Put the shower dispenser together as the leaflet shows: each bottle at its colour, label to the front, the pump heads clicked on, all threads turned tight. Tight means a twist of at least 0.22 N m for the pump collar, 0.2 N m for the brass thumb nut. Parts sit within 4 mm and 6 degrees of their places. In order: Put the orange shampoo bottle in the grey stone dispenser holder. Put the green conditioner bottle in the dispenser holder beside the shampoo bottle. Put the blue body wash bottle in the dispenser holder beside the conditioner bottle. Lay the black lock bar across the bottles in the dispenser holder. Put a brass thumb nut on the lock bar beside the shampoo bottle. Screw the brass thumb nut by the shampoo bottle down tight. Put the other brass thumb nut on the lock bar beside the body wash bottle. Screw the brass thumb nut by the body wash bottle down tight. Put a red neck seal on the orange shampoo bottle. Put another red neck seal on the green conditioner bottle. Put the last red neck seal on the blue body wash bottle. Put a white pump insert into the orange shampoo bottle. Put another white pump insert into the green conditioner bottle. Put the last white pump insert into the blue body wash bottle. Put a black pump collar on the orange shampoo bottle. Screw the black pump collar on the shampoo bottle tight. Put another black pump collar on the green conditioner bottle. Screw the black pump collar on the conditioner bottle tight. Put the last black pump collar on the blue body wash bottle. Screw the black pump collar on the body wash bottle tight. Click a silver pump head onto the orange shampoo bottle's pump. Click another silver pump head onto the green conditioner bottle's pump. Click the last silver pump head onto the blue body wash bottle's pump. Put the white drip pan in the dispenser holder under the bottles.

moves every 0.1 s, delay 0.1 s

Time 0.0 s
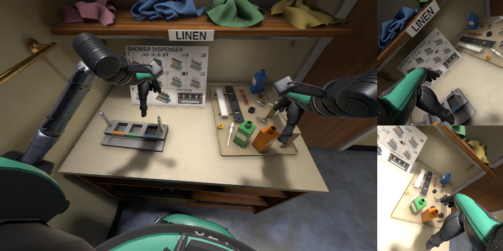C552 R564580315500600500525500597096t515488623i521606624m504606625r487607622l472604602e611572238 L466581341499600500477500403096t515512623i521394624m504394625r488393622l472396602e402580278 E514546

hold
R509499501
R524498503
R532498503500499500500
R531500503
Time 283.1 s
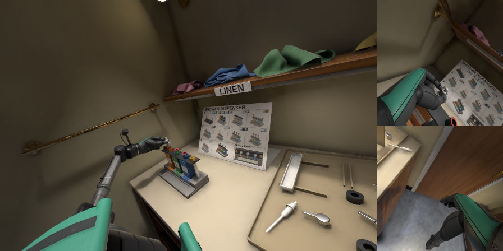C516 R592587208500600500592500540096t515488623i521606624m504606625r487607622l472604602e554583127 L450566428596527503503500400003t515466624i516441626m507455566r490459559l479460553e415568320 E567509

L500505500
L500506500
L500506500
L500506500
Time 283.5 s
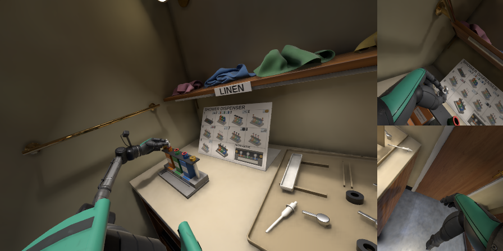C516 R592587208500600500592500540096t515488623i521606624m504606625r487607622l472604602e554583127 L450568428596527503503500400003t515466624i516441626m507455566r490459559l479460553e415569319 E567509

L500506500
L500506499
L500504499
hold
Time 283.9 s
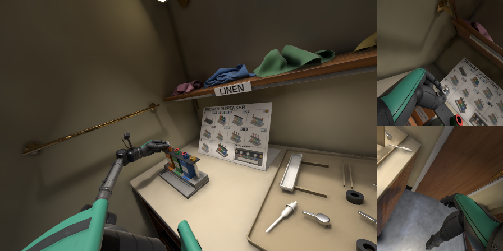C516 R592587208500600500592500540096t515488623i521606624m504606625r487607622l472604602e554583127 L450571427596527503503500400003t515466624i516441626m507455566r490459559l479460553e415570319 E567509

hold
Lt501494499i500505499
Lt500497499i500502499
Lt500501500i500500499
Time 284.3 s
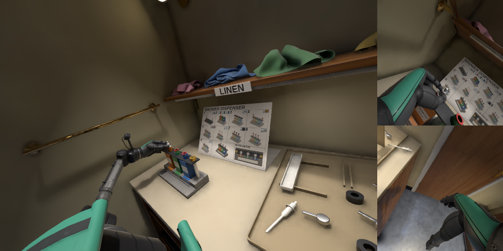C516 R592587208500600500592500540096t515488623i521606624m504606625r487607622l472604602e554583127 L450571427596527503503500400003t515466625i516441626m507455566r490459559l479460553e415570319 E567509

L499499500i500499500
Lt500502500i500498500
Lt500502500i500498500
L500500500t500504500i499496500
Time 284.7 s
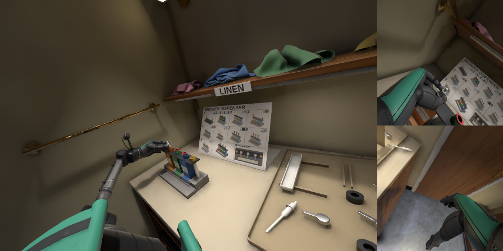C516 R592587208500600500592500540096t515488623i521606624m504606625r487607622l472604602e554583127 L450571427596527503503500400007t515469625i516439625m507455566r490459559l479460553e415570319 E567509

Lt500503500i499496500m500500502r500500502l500500502
hold
Lm500502505
Lr500500502l500500502
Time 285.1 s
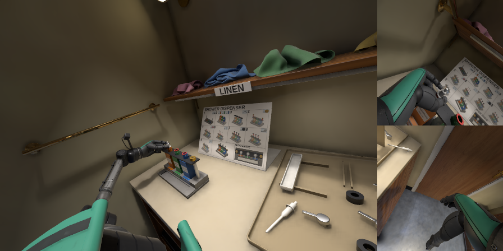C516 R592587208500600500592500540096t515488623i521606624m504606625r487607622l472604602e554583127 L450571427596527503503500400010t515471625i515435626m507456569r490459561l478460555e415570319 E567509

Lm499501504
Lr500500502
Lm500499502r500500502l500500502
Lm500499502r500500502
hold
L500495500t500503500i500497500r500501501l501501501
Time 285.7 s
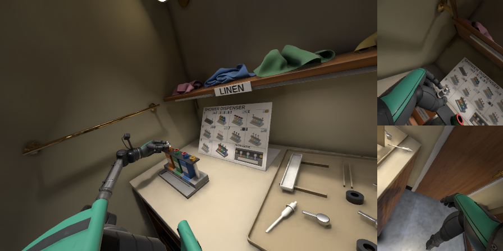C516 R592587208500600500592500540096t515488623i521606624m504606625r487607622l472604602e554583127 L450571427596527503503500400011t515471625i515435626m506457574r490459564l478460558e415570319 E567509

L501483499500500501500r500501501
L505470497500500502500
L514460492499500504500
L526460485499500506500r500500501
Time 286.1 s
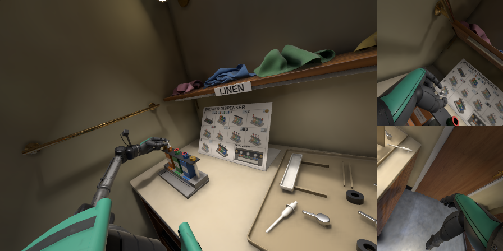C516 R592587208500600500592500540096t515488623i521606624m504606625r487607622l472604602e554583127 L451563427596529503503500400015t515474625i515432626m506456574r490460565l479461559e413566319 E567509

L541471476500500508500
L551487470500500509500
L557500467499501510500
L558508466499501511500e488486487
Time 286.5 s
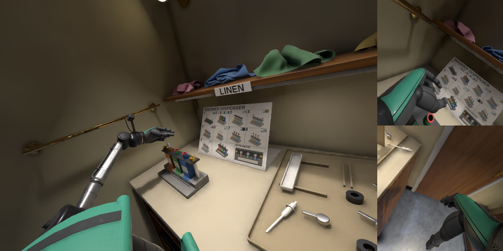C516 R592587208500600500592500540096t515488623i521606624m504606625r487607622l472604602e554583127 L468554417592540503504500400015t515474624i515432626m506456574r490460566l479461559e406561312 E567509

L558512466499501512500e490482490
L557513465500500513500e494476497
L557514465500500513500e498472503
L556514464499500514500e503474510
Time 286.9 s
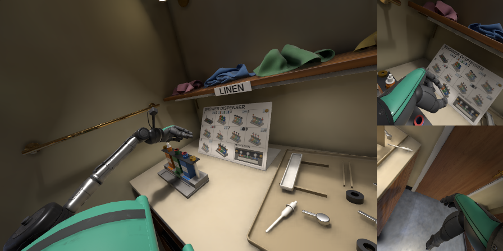C516 R592587208500600500592500540096t515488623i521606624m504606625r487607622l472604602e554583127 L493559402582557503503500400015t515474624i515432626m506456574r490460566l479461559e403551310 E567509

L556514464499501514500e510478518
L556513464499500514500e515483524
L555514463499500515500e523488531
L555513463500500515500e531491536
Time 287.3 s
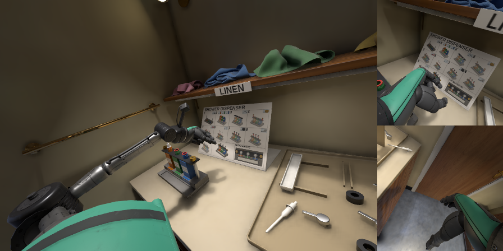C516 R592587208500600500592500540096t515488623i521606624m504606625r487607622l472604602e554583127 L515566387569572501503499400015t515474624i515432626m506456574r490460566l479461559e409544319 E567509

L555513463500500516500e540494541
L555514463499500516500
L555512462499500515500
L555513462499500515500
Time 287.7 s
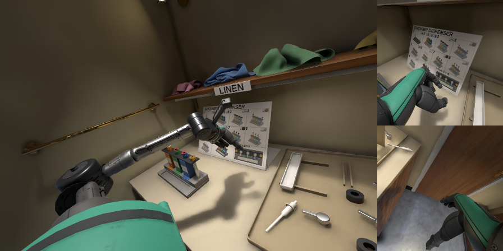C516 R592586208500600500592500540096t515488623i521606624m504606625r487607622l472604602e554583127 L537571371552586501503499400015t515474624i515432626m506456574r490460566l479461559e428542336 E567509

L555514462500501515500
L555514462500501515500
L555514462500500514500e584506515
L556513462499500514500e586503505
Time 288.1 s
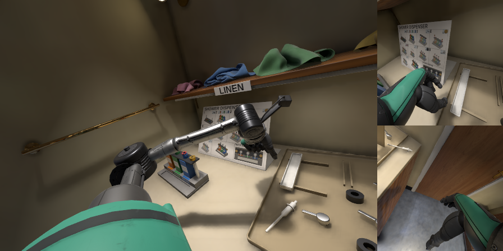C516 R592586208500600500592500540096t515488623i521606624m504606625r487607622l472604602e554583127 L558577356533594500503499400015t515474624i515432626m506456574r490460566l479461559e460545346 E567509

L556513462500500513500e582502496
L556515461500501513500e581503486
L556515462500501512500e577503478
L556514463500500511500e573501470
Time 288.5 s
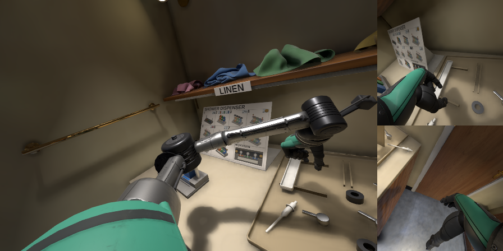C516 R592587208500600500592500540096t515488623i521606624m504606625r487607622l472604602e554583127 L578583343517599500502500400015t515474624i515432626m506456574r490460566l479461559e493546341 E567509

L556516464500500509500e569501462
L557515464500500508500e564501454
L556516463500501507500e560501447
L554516462500501505500e554501440
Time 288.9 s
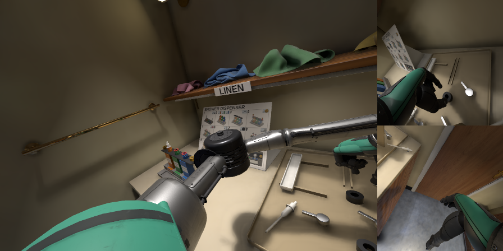C516 R592587208500600500592500540096t515488623i521606624m504606625r487607622l472604602e554583127 L600589329503600500503500400015t515474624i515432626m506456574r490460566l479461559e520547323 E567509

L549514460
L541510461500500500500
L527507467
L516503476
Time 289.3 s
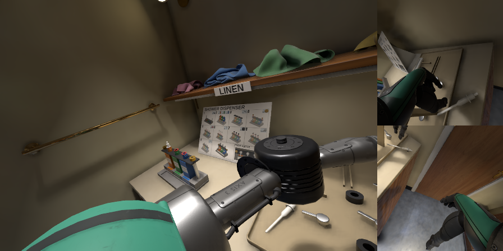C516 R592587208500600500592500540096t515488623i521606624m504606625r487607622l472604602e554583127 L619594312499600499503499400015t515474624i515432626m506456574r490460566l479461559e535547298 E567509

L507501489
hold
L500500501
hold
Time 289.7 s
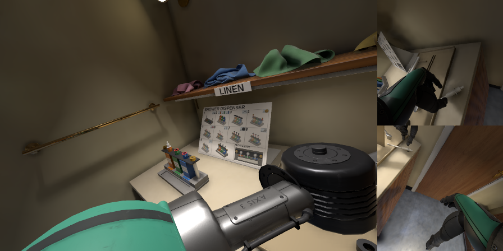C516 R592587208500600500592500540096t515488623i521606624m504606625r487607622l472604602e554583127 L621595309500600500503500400015t515474624i515432626m506456574r490460566l479461559e537547294 E567509

hold
L500505501
L500513502
L500520503
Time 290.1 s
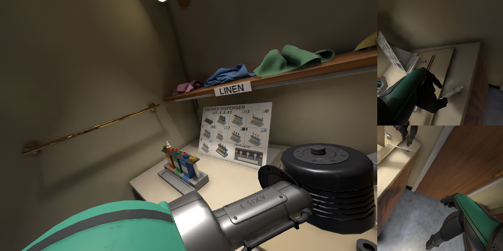C516 R592587208500600500592500540096t515488623i521606624m504606625r487607622l472604602e554583127 L621597309500600500503500400015t515474624i515432626m506456574r490460566l479461559e537548295 E567509

L501522502500500499500
L501520501
L500517501
L500510501
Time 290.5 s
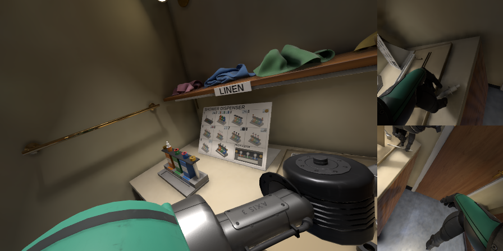C516 R592587208500600500592500540096t515488623i521606624m504606625r487607622l472604602e554583127 L621605310500600500503500400015t515474624i515432626m506456574r490460566l479461559e536552294 E567509

hold
L500500500
Lt500498500i500502500
Lt500494500i500506500
hold
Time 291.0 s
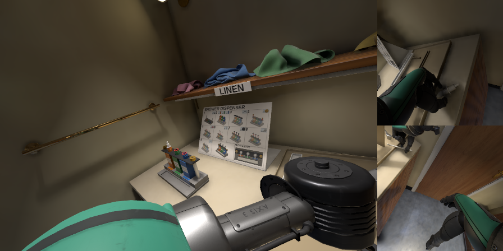C516 R592587208500600500592500540096t515488623i521606624m504606625r487607622l472604602e554583127 L621607310501600500503500400012t515472625i515434626m506456574r490460566l479461559e536553294 E567509

Lt500495500i500506500
Lt500495500i501506500
Lt500495500i501506500
Lt500495500
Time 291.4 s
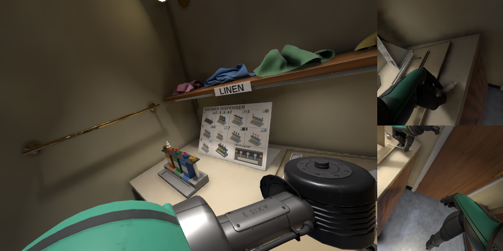C516 R592587208500600500592500540096t515488623i521606624m504606625r487607622l472604602e554583127 L621607310501600500503500400002t515466625i516441626m506456574r490460566l479461559e536552294 E567509

Lt501497498i501505498m500500499r500500499
Lt501493497i501509496m500500497r500500497l500500498
Lt501491497i501510496
Lt501489497i501509497m500500497r500500497l501500497
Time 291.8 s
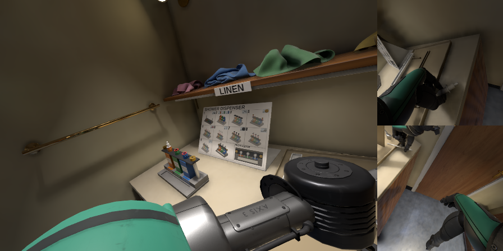C516 R592587208500600500592500540096t515488623i521606624m504606625r487607622l472604602e554583127 L621607310501600500503500400001t515466624i516444625m506456572r490460564l479461558e536552294 E567509

Lm500500497r500500497
Li502510497m500500497r500500497l501499498
Lt501490497m500500497r500500497l500500498
L500496500m500500497r500500497l500500498
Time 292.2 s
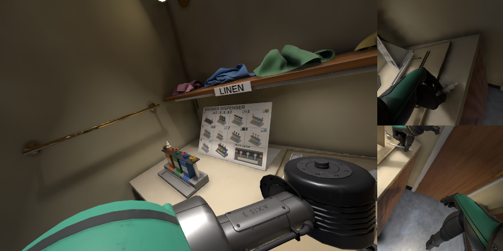C516 R592587208500600500592500540096t515488623i521606624m504606625r487607622l472604602e554583127 L621607310500600500503500400000t515465624i517444625m506456568r490460560l479460554e536552294 E567509

L499485502
L496475509500499500500m500500497r500499497l500499498
L490472527500497499500e491486527
L484476543500495498500t502489497m500500497l500499498e485488538
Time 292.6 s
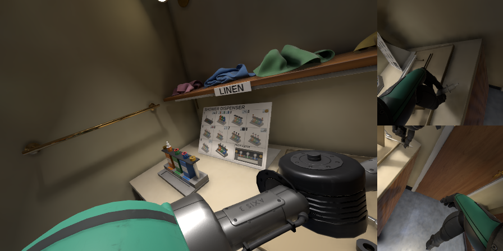C516 R592587208500600500592500540096t515488623i521606624m504606625r487607622l472604602e554583127 L620599314501600500504500400000t515465624i517444625m506456565r490459557l479460552e535549299 E567509

L478482556500494498500e479492544
L473488559500494498500m500499498r499499499l500499499e474497546
L463492556500493497500e465500551
L454495549501492497500e457502552
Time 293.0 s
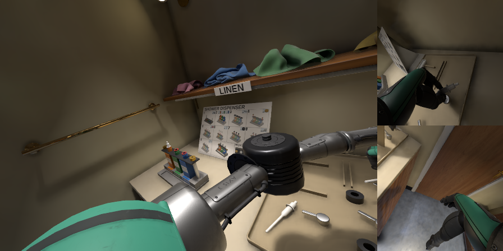C516 R592587208500600500592500540096t515488623i521606624m504606625r487607622l472604602e554583127 L609593337505600500513500401000t515464624i517444625m506455563r490458556l478459551e524547318 E567509

L447495543501491497500e451502548
L442498538501491497500e448503543
L440498533500491497500e444502538
L438499530500490497500
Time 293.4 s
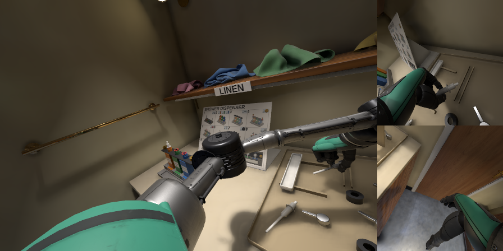C516 R592587208500600500592500540096t515488623i521606624m504606625r487607622l472604602e554583127 L587592353510599503525500403000t515464624i517444625m506455563r490458556l478458551e503548336 E567509

L438499528501490497500
L436500526501491497500
L436500524501491497500
L435501523501491498500
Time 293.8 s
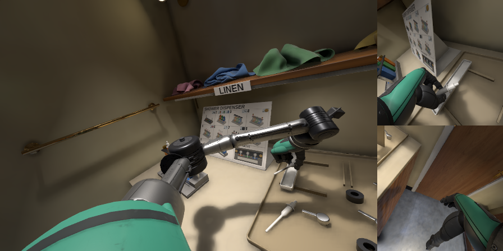C516 R592586208500600500592500540096t515488623i521606624m504606625r487607622l472604602e554583127 L558592364515599506539500408000t515464624i517444625m506455563r490458556l478458551e479548345 E567509

L436502523501491498500
L436504523501492498500
L437505524501493498500
L438508524501494499500
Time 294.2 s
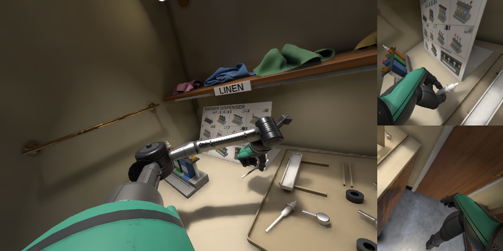C516 R592586208500600500592500540096t515488623i521606624m504606625r487607622l472604602e554583127 L535593373518598509547500412000t515464624i517444625m506455563r490458556l478458551e454547345 E567509

L441513523500495499500
L449516521500496499500
L465518516
L480518510
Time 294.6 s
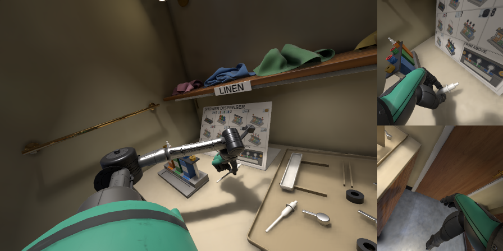C516 R592586208500600500592500540096t515488623i521606624m504606625r487607622l472604602e555583127 L515599381519598511552500415000t515464624i517444625m506455563r490458556l478458551e436543340 E567509

L492515504
L498510501
L500507500
L500506500
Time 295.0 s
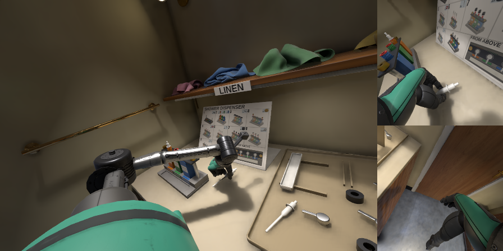C516 R592586208500600500592500540096t515488623i521606624m504606625r487607622l472604602e554583127 L513604382518598511552500415000t515464624i517444625m506455563r490458556l478458551e435542339 E567509

hold
Lt503490497r500499499
hold
hold
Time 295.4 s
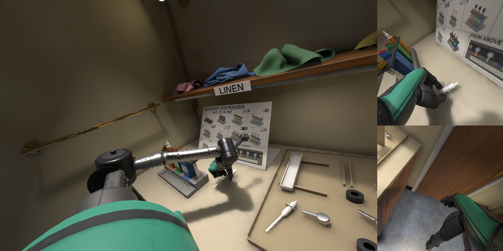C516 R592586208500600500592500540096t515488623i521606624m504606625r487607622l472604602e554583127 L513605382518598511552500415000t516464624i517444625m506455563r490457556l478458551e435543339 E567509

L500500500
L500503500
L500505500
L500506500500499500500
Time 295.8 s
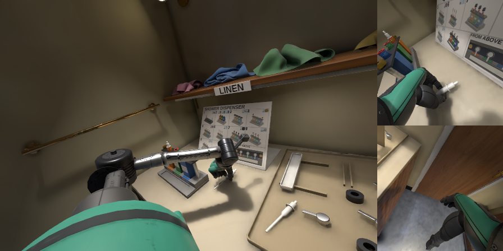C516 R592586208500600500592500540096t515488623i521606624m504606625r487607622l472604602e554583127 L513606382518598511552500415000t517464624i517444625m506455563r490457556l478458551e435543339 E567509

L500505500
L500505500
L500500500
hold
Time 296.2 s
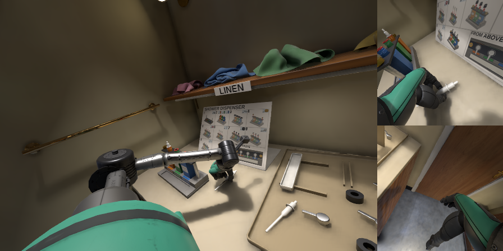C516 R592586208500600500592500540096t515488623i521606624m504606625r487607622l472604602e554583127 L513607383518598511553500415000t517463624i517444625m506455563r490457556l478458551e436543340 E567509

hold
hold
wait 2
Lt500493498i500507498
Lt500498499i500502499
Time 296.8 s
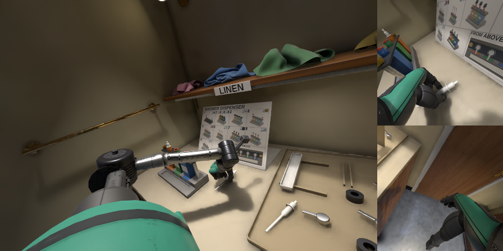C516 R592586208500600500592500540096t515488623i521606624m504606625r487607622l472604602e554583127 L513607383518598511553500415000t516464624i516444625m506455563r490457556l478458551e435543340 E567509

L500499500t500501500i500499500
Lt500501500
Lt500502500i500498500
Lt500502500i500498500
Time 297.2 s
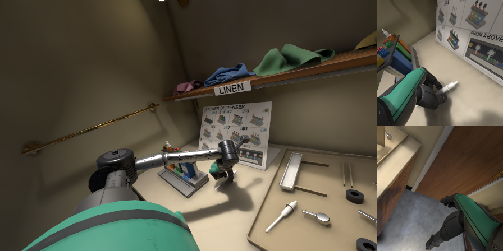C516 R592586208500600500592500540096t515488623i521606624m504606625r487607622l472604602e554583127 L513607382518598511553500415002t516466624i516442625m506455563r490457556l478458551e435543340 E567509

Lt500506500i499493500m500500502r500501501l500501501
Lt500508500i499491500r500503503
Lt499506500m500501505r500502506l501502505
Lm500502508l501501504
